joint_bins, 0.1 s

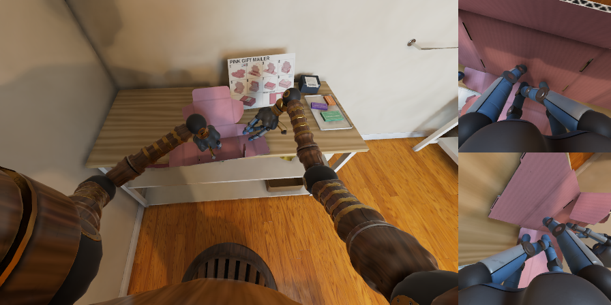R joints 6 43 -22 59 51 -99 -86, 782 -23 847, -15 56 -82, -20 79 58, 0, tips 0 29 159, 32 6 189, -1 38 191, -32 4 190. L joints 59 45 -93 110 35 -85 31, 678 183 830, 35 -9 -93, -90 26 -36, 0, tips 0 -28 160, 32 -5 189, -1 -37 190, -33 -4 189. Torso joints 374. Base. Head 8 55. Camera 106 11 1607, 57 8 -82, 14 -99 0

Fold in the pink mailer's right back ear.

128 133 128 122 123 132 132 0 128 128 128 128 128 128 128 127 128 128 128 128 128 128 128 128 128 128 128 0 128 128 128 128 127 128 128 128 128 128 128 128 128 128 128 128 128 128
